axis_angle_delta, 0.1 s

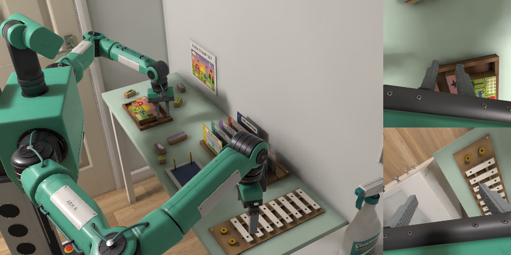R 601 -399 221, 0 0 -100, 0 100 0, 110. L 438 377 70, 1 0 -100, -100 9 -1, 30. Base. Camera 393 -1112 1004, 9 82 -57, 99 -15 -6

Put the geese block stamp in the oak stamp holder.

right position: 0.0 0.0 0.0
left position: 1.7 -4.7 -0.1; rotation: 0.02 0.01 -1.00 23.6; gripper: 3.5
base: 0.0 0.0 0.0
